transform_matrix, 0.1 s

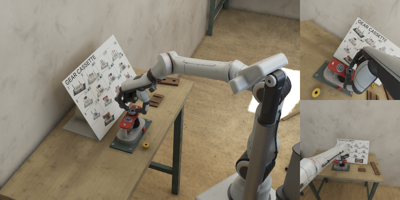R 545 237 113, -1 9 -100, 85 53 3, 14, tips 24 41 155, 25 90 157, 9 63 92, -15 60 82, -31 58 74. Base. Camera -624 947 1246, 65 -44 -62, -57 -82 -1
matrix: -0.531 0.847 -0.014 0.545 0.844 0.530 0.086 0.237 0.080 0.034 -0.996 0.113; gripper: 0.014; thumb: 0.024 0.041 0.155; index: 0.025 0.090 0.157; middle: 0.009 0.063 0.092; ring: -0.015 0.060 0.082; little: -0.031 0.058 0.074
base: 0.000 0.000 0.000

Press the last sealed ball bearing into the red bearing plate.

matrix: -0.531 0.847 -0.014 0.545 0.844 0.530 0.086 0.237 0.080 0.034 -0.996 0.108; gripper: 0.000; thumb: 0.025 0.045 0.153; index: 0.026 0.086 0.155; little: -0.030 0.058 0.074
